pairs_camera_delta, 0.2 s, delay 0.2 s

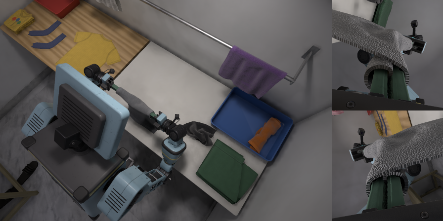R -94 14 1048, -73 -47 49, 15 59 80, 3. L -262 -106 1104, 80 60 2, 25 -30 -92, 4. Base. Camera 1267, -5 -35 -94

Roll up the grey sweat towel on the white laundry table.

R: position x=+26 y=-18 z=+46 rotation rx=-3.0 ry=+1.2 rz=+0.6 grip=-3 | L: position x=+26 y=-18 z=+45 rotation rx=+0.4 ry=-2.8 rz=+0.7 grip=+2 | base forward=+0 left=+0 turn_left=+0.0
